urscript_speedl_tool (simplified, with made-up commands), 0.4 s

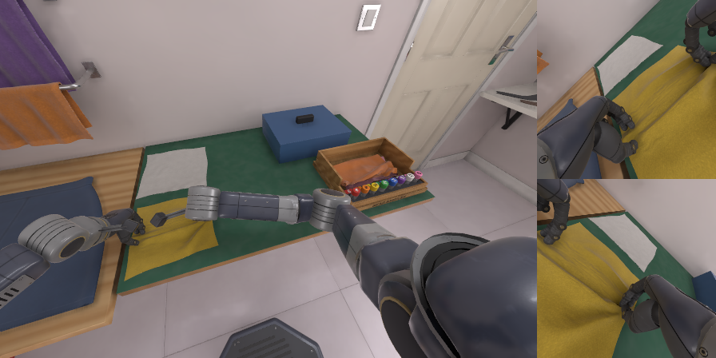R -199 541 342, 0 100 0, -41 0 91, 0, tips 16 49 118, 23 58 123, 6 68 122, -10 40 61, -21 40 55. L -394 539 282, 1 100 0, 19 0 -98, 20, tips 15 -23 124, 24 -56 125, 7 -61 126, -10 -40 66, -21 -39 60. Base. Camera 554, 0 72 69, 100 0 0

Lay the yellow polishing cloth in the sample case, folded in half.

right: speedl(in_tool([0.001, 0.000, 0.004, 0.00, 0.00, 0.00]), a=5)
right: rq_move(255)
right: set_thumb([0.000, 0.011, -0.003])
right: set_index([0.001, -0.011, 0.000])
right: set_middle([0.000, -0.007, -0.001])
right: set_ring([0.000, 0.000, -0.007])
right: set_little([-0.003, 0.004, -0.007])
left: speedl(in_tool([0.000, 0.000, 0.000, 0.00, 0.00, 0.00]), a=5)
left: rq_move(255)
left: set_thumb([0.005, -0.071, -0.020])
left: set_index([-0.008, 0.033, -0.013])
left: set_middle([-0.003, 0.024, -0.015])
left: set_ring([0.000, 0.000, -0.008])
left: set_little([0.002, 0.000, -0.008])
set_base([0.000, 0.000, 0.000])
